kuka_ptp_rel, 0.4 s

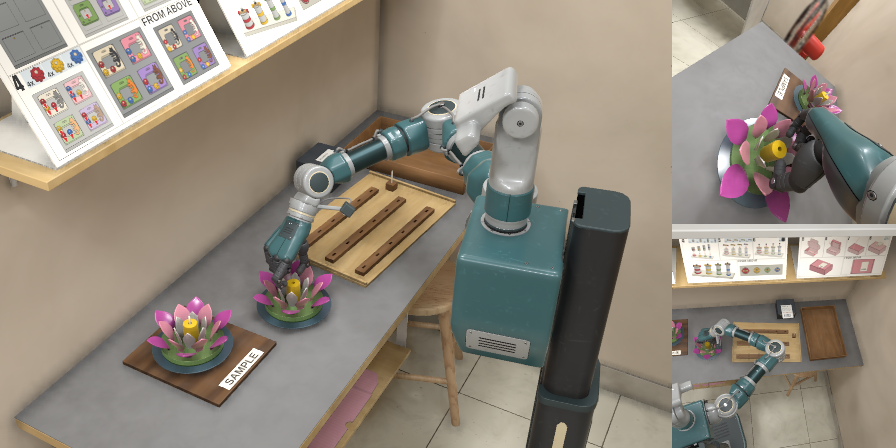R joints 92 62 -103 107 110 -47 -39, 490 -144 70, 0 1 -100, 29 96 1, 24, tips 17 20 106, 16 74 108, 6 44 73, -10 40 63, -21 39 58. Torso joints 649. Base. Camera -10 1113 1125, 25 -79 -56, -95 -30 0

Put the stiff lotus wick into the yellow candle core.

PTP_REL {A1 1.36, A2 11.23, A3 1.50, A4 3.24, A5 -2.32, A6 -1.66, A7 4.97}
GRIP(24.0)
SET_ring({ring_x 0.0, ring_y -0.1, ring_z 2.3})
SET_little({little_x -0.4, little_y -0.1, little_z 0.9})
